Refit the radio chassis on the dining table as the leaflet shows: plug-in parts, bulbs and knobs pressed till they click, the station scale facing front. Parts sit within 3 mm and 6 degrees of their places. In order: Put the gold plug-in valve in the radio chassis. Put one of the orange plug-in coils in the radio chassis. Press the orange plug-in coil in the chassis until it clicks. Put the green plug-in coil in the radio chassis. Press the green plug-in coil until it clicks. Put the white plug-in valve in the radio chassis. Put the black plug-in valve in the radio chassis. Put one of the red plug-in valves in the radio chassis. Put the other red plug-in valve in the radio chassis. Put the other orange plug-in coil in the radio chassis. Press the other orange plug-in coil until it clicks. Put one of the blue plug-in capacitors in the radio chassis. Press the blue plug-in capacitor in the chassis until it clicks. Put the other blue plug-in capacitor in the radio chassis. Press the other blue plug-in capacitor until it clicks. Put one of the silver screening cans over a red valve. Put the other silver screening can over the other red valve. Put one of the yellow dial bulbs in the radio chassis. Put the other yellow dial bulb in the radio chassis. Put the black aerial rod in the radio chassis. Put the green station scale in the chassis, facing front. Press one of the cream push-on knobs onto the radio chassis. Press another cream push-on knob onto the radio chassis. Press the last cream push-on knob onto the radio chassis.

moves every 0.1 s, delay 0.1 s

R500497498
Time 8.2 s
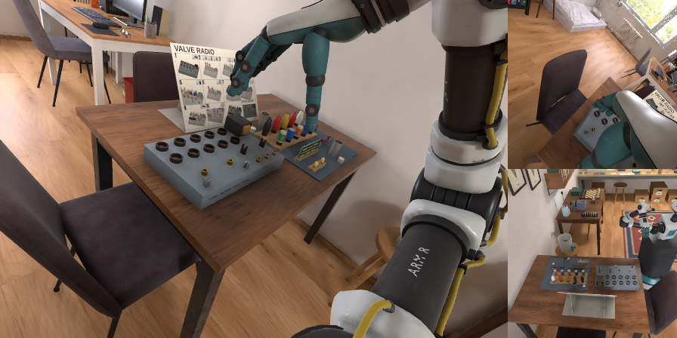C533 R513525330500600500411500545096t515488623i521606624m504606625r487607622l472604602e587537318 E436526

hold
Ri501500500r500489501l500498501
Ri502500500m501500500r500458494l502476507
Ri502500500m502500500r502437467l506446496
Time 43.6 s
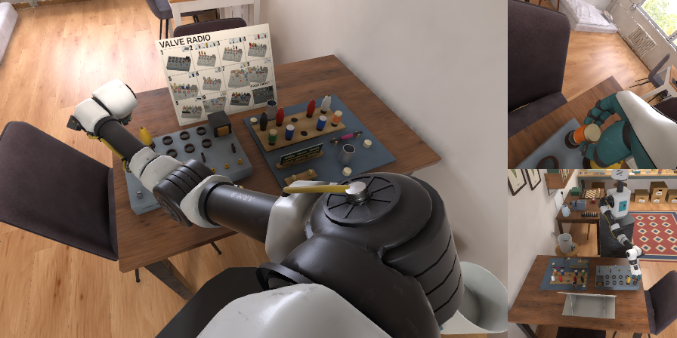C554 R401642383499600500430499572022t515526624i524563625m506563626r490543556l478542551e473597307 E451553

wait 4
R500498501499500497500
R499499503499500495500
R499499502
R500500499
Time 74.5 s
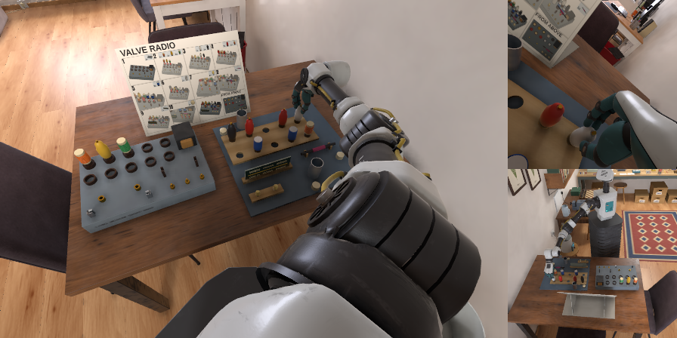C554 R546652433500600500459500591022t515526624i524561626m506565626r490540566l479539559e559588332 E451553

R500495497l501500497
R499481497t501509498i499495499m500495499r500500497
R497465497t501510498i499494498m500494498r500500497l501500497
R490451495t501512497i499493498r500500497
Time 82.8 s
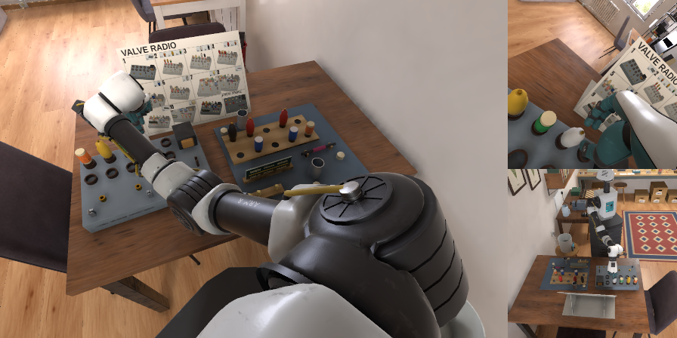C554 R417634389500600502460498591027t515525624i523565625m507568625r490542556l478541551e478604306 E451553

R551504514r500499504l501498504
R555506515l500499504
R556507514499500500500r500500502l500499504
R556506514r500500502
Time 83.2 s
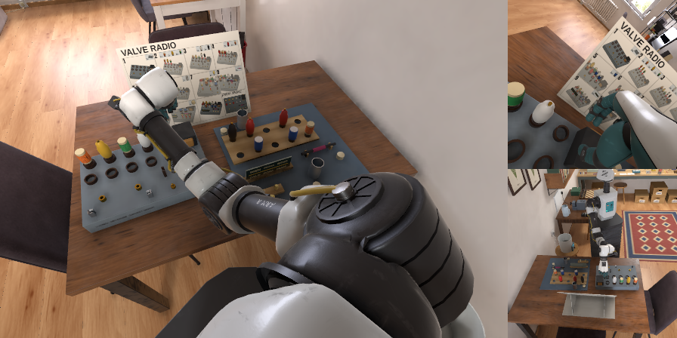C554 R436636394500600502460498591037t515520624i524572626m506573625r490540562l478539557e492611310 E451553

R556506514r500500502
R556506515r500500502
R555506515499501500500r500500502
R555505514r500500502
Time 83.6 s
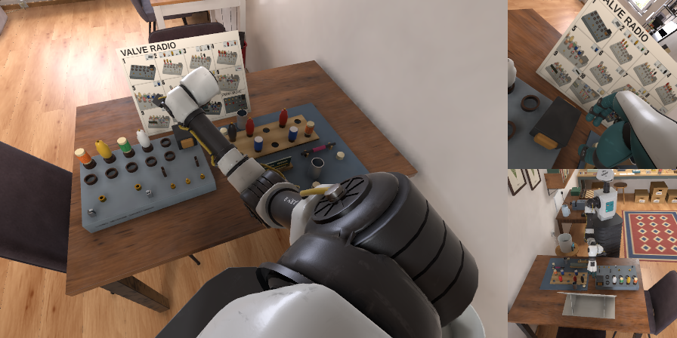C554 R459639400500600501459499591037t515520624i524572626m506573625r490540564l478539559e513615315 E451553

R552505513
R544504511
R533503509
R518500504
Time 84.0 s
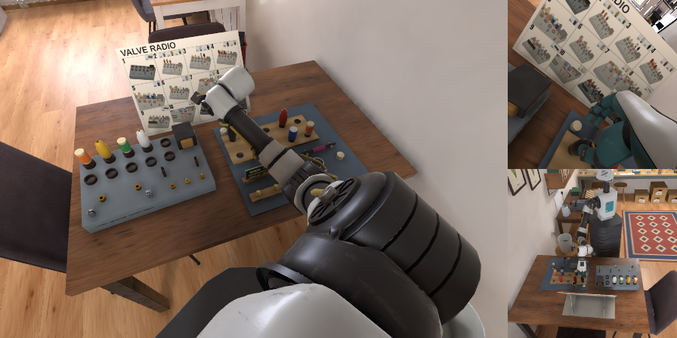C554 R477642406500600501460499592037t515520624i524572626m506573625r490540566l478539559e534613319 E451553

hold
hold
R500499499
hold
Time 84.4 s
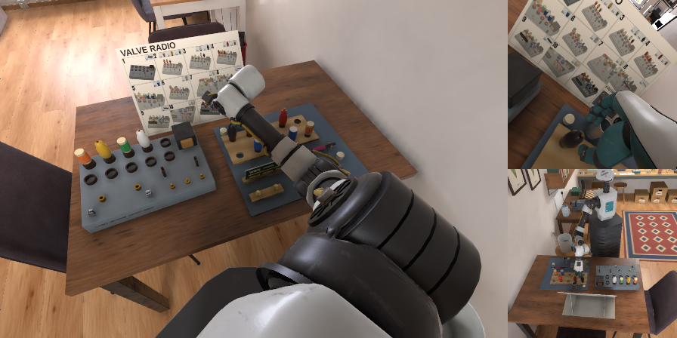C554 R484642407500600500460499592037t515520624i524572626m506573625r490540566l478539559e539611320 E451553

R500504499
R500514498
R499521497
R499521497
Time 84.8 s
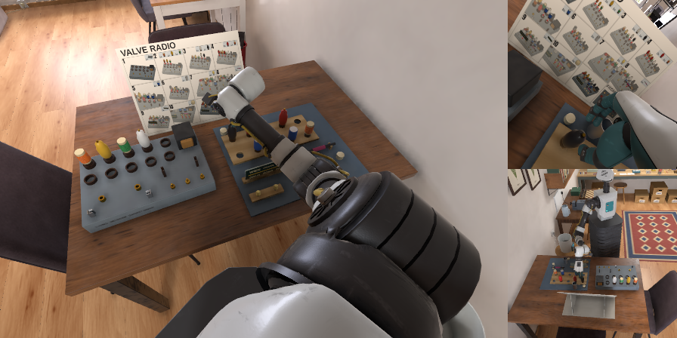C554 R484645408500600500460499592037t515520624i524572626m506573625r490540566l478539559e538612320 E451553

R499514498
hold
R500500499
hold
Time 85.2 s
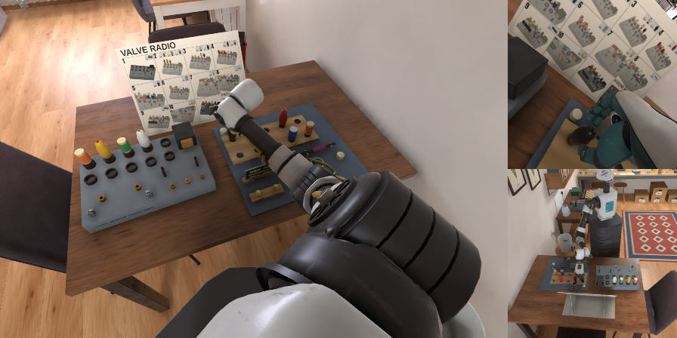C554 R483652407500600500460500592037t515520624i524572626m506573625r490540566l478539559e537614317 E451553

hold
R500498499t500504500i500494500m500495500
hold
Rt500504500i500494500m500495500
Rt500504500i500494500m500495500
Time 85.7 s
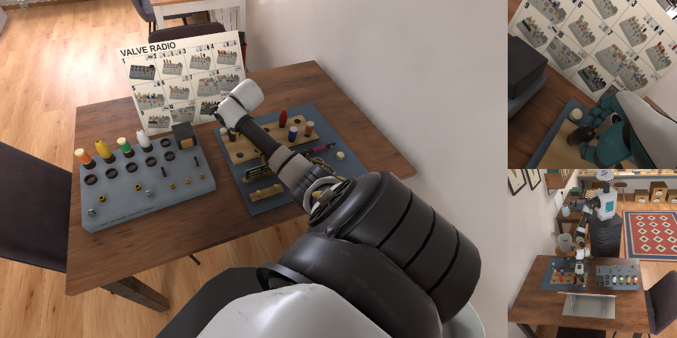C554 R483652407500600500460500592028t516524624i524567626m506568625r490540566l478539559e537614318 E451553

Ri500494500m500495500
Rt499503500i500494500m500495500
Rt499499500i500499500m500494500
Rt500501500i500498499m500499499
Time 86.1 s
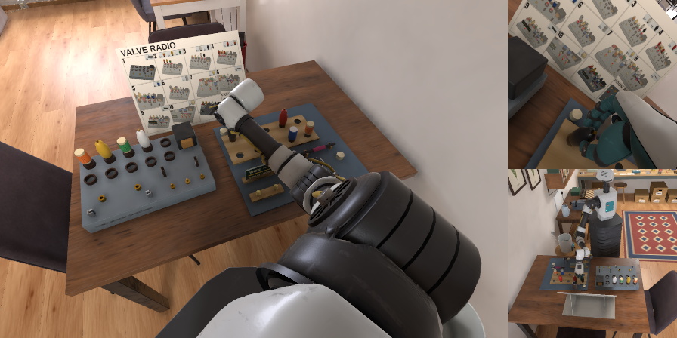C554 R483652407500600500460499592021t515526624i524561626m506563626r490540566l478539559e537614318 E451553

Rt501509498i499495498m500497498r500500499l501501499
Rt502516496i499492497m500496497r500500497l501501497
R499490498i499493498
R496475498m499494498r500500497l501500497
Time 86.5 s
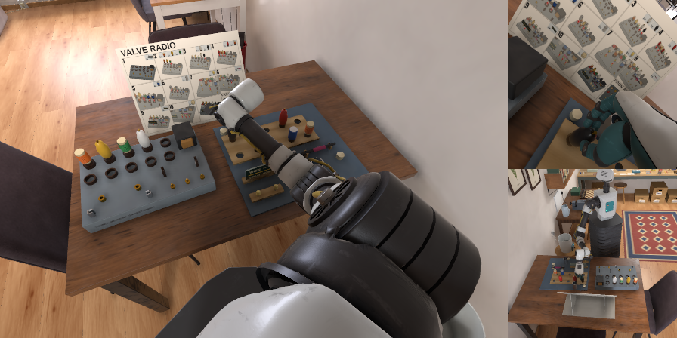C554 R483652407500600500460500592019t515527624i524560625m507562625r490540564l479540557e537614318 E451553

R487462496i498493498r500500497
R474460492i498492498l500500498
R462461489t501514497r500500497l500500498
R455462488m500494497l500500498
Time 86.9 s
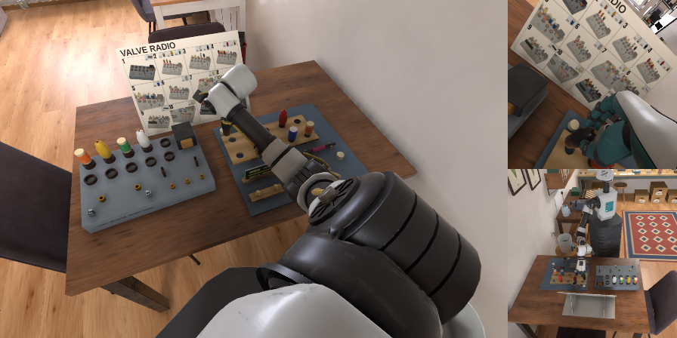C554 R477639405500600501460499592018t515527624i524560626m506562625r490540561l479540555e533613320 E451553

R452463487i499491497m500493497r500501497l500501498
R451466486t502515496l500501498
R449472486r500501498
R446482485r500501499l500501499
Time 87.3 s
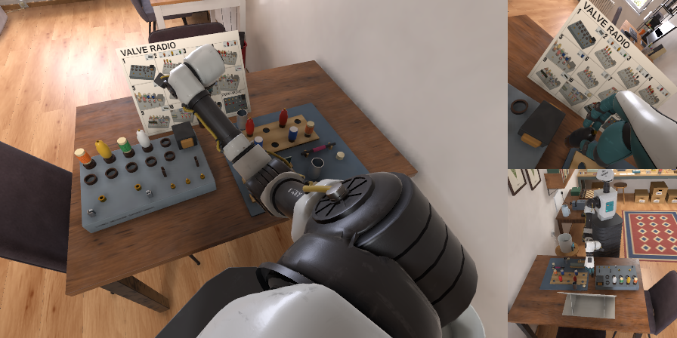C554 R460627401500600501460499592018t515528624i524560626m506562625r490541558l479540552e513612319 E451553

R445493485t502516495r500501499
R444499484
R451509486
R463520489t502517495i497490496m500492497r499501499
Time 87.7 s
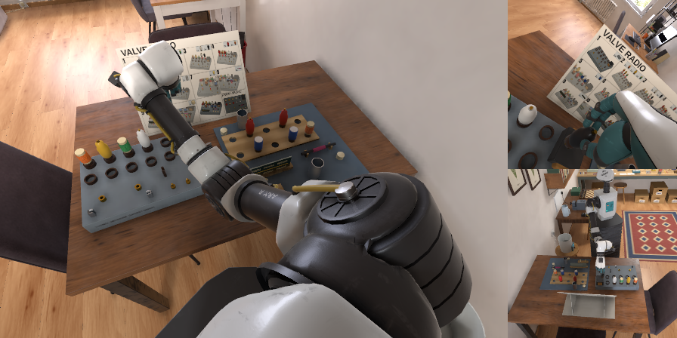C554 R436623395500600500460500592017t515528624i525560626m506562625r490542557l478541551e491607314 E451553

R479529493500500500500
R490531496
R498524498t503518495
R500512499
